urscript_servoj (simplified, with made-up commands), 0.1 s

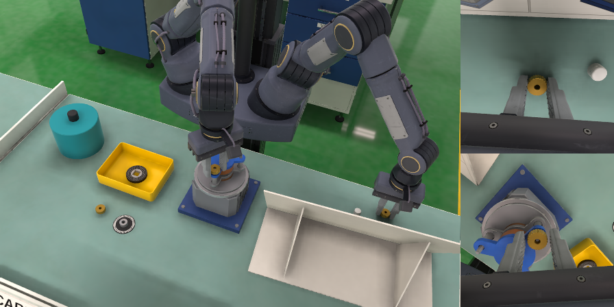R joints -62 63 -50 60 26 82 -28, 488 113 177, 0 0 -100, 77 -63 0, 31. L joints 11 33 -53 98 21 44 -67, 326 534 16, 0 0 -100, 1 -100 0, 24. Torso joints 478. Base. Camera 1066 334 916, -64 -21 -74, -36 93 4
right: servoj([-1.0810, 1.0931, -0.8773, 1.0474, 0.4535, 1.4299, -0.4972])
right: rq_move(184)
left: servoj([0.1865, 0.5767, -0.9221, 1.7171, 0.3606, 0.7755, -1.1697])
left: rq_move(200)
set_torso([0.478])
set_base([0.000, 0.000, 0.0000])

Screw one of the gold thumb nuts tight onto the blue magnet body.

right: servoj([-1.0406, 1.0597, -0.7669, 1.0445, 0.3554, 1.4100, -0.9522])
left: rq_move(254)
set_base([0.000, 0.000, 0.0002])
